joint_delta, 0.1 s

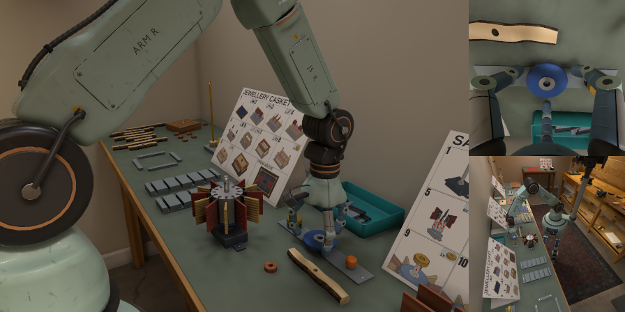R joints 48 40 104 12 32 -64, 311 -376 30, 1 0 -100, 99 10 1, 85, tips 0 -50 147, 44 25 147, -44 25 146. Torso joints 274. Base. Camera -334 -258 455, 93 9 -34, 9 -100 -3

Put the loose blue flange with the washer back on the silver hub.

R499506500502493498501t500500500i500500500m500500501 B500500500
